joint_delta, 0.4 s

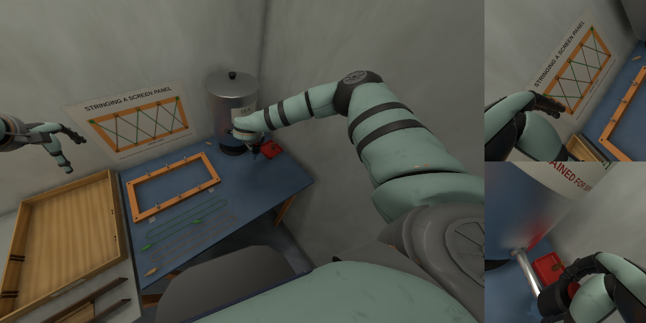R joints 89 46 -107 92 -147 93 -78, 534 -229 157, 0 -1 -100, 58 -82 1, 51, tips 12 7 104, 20 70 105, 6 72 105. L joints 57 83 -40 121 95 -90 81, 469 293 356, 0 0 -100, -100 0 0, 81, tips 13 10 103, 18 -89 104, 3 -90 105. Torso joints 324. Head -17 49. Camera 95 -21 667, 59 -20 -79, -30 -95 2

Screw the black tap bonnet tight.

R461645504602456115254499t500500500i500500500m500500500 L498498499499497501499500 T501
